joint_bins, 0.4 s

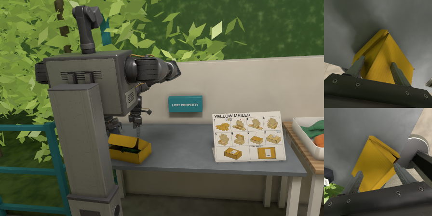R joints 80 8 -116 114 -62 -29 69, 387 -48 984, 13 13 -98, -83 -53 -18, 86. L joints 76 23 -124 103 -38 -23 4, 432 120 916, 10 -23 -97, 37 -89 25, 71. Torso joints 947. Base. Camera -975 -597 1624, 91 25 -33, 24 -97 -8

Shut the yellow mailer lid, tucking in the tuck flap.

122 109 143 104 104 157 219 199 128 128 128 128 128 128 128 163 128 128 128 128
